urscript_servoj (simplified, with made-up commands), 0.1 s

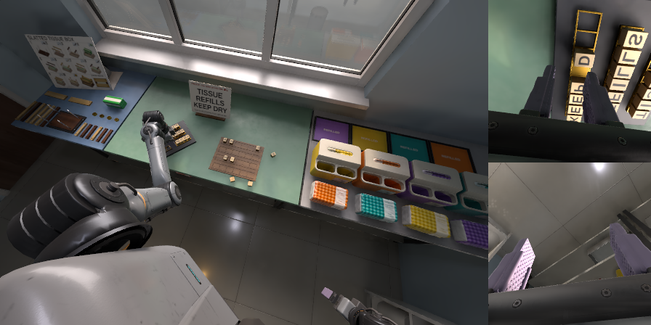R joints 8 71 -40 118 -71 -31 121, 280 -369 887, 0 0 -100, 0 100 0, 94. L joints 6 10 65 85 -13 -97 -70, 251 659 865, 0 1 -100, 29 96 1, 36. Torso joints 543. Base. Head 45 66. Camera 202 42 1653, 29 29 -91, 71 -71 0
right: servoj([0.1459, 1.2348, -0.7051, 2.0569, -1.2319, -0.5476, 2.1066])
right: rq_move(0)
left: servoj([0.1075, 0.1811, 1.1424, 1.4817, -0.2295, -1.6865, -1.2196])
left: rq_move(158)
set_torso([0.543])
set_base([0.000, 0.000, 0.0000])
set_head([0.7851, 1.1513])

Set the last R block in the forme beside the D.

left: servoj([0.1132, 0.1192, 1.0602, 1.5437, -0.2724, -1.7029, -1.2397])
set_base([0.000, 0.000, -0.0001])
set_head([0.7838, 1.1516])
